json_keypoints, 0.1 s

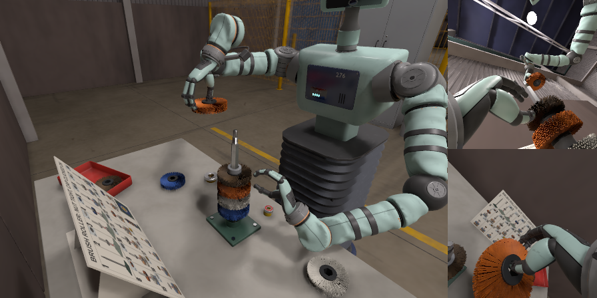R 578 -100 392, 1 0 -100, 100 -1 1, 32, tips 12 17 104, 20 62 105, 5 61 105. L 510 65 202, 36 -93 1, 0 -1 -100, 28, tips 13 -19 104, 20 -60 105, 6 -60 106. Base. Camera 922 432 585, -55 -69 -46, -78 62 0
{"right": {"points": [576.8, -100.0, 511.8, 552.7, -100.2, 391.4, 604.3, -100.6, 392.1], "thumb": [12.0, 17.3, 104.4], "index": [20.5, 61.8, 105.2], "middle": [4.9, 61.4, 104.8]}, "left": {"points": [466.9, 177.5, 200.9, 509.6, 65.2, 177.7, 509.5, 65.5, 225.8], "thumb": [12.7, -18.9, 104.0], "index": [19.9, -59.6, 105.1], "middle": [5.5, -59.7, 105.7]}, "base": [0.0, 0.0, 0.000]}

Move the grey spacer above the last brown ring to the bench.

{"right": {"points": [572.6, -127.0, 464.8, 555.5, -127.5, 344.6, 592.1, -127.8, 345.0], "thumb": [14.0, 39.8, 97.9], "index": [18.4, 49.9, 102.1], "middle": [4.8, 52.1, 101.9]}, "left": {"points": [475.5, 155.8, 200.9, 518.4, 43.7, 176.7, 518.5, 43.7, 225.0], "thumb": [12.9, -18.7, 104.0], "index": [19.9, -60.0, 105.1], "middle": [5.5, -60.4, 105.0]}, "base": [0.0, 0.1, 0.000]}
